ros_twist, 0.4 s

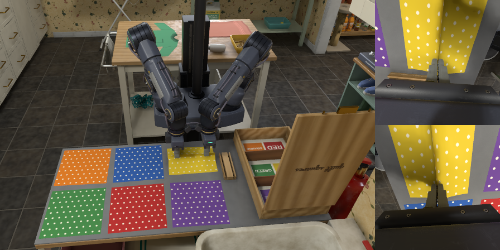R 452 -145 38, 0 0 -100, 100 1 0, 2. L 452 -21 38, 0 0 -100, -100 0 0, 2. Base. Camera 1396 -219 946, -78 10 -62, 11 99 2

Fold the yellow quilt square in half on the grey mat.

right_twist: {linear: {x: 0.039, y: 0.000, z: 0.072}, angular: {x: 0.00, y: 0.00, z: 0.00}}
right_gripper: {position: 0.001}
left_twist: {linear: {x: 0.038, y: 0.000, z: 0.071}, angular: {x: 0.00, y: 0.00, z: 0.00}}
left_gripper: {position: 0.000}
cmd_vel: {linear: {x: 0.000, y: 0.000}, angular: {z: 0.000}}
